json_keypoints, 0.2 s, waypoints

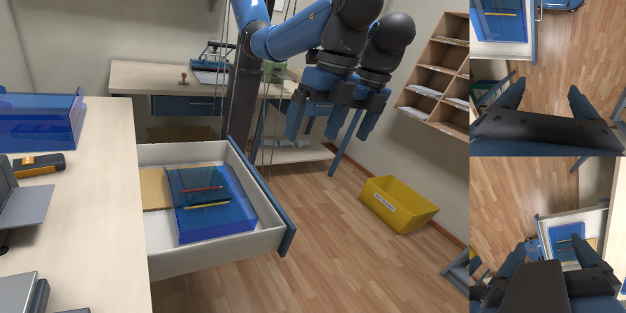R 678 -215 436, 2 0 -100, 0 -100 0, 93. L 639 -68 408, 0 0 -100, 15 99 0, 84. Camera 1024 -554 629, -76 39 -52, 36 92 16
{"right": {"points": [675.6, -215.0, 556.2, 678.2, -158.4, 436.2, 678.1, -271.7, 436.2]}, "left": {"points": [639.5, -67.7, 527.9, 647.1, -16.0, 407.9, 631.8, -119.3, 407.9]}}

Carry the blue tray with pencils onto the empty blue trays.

{"right": {"points": [648.4, -213.2, 541.3, 658.5, -173.7, 421.6, 658.4, -253.1, 421.8]}, "left": {"points": [639.1, -68.0, 527.7, 659.4, -30.9, 407.7, 618.5, -104.9, 407.7]}}
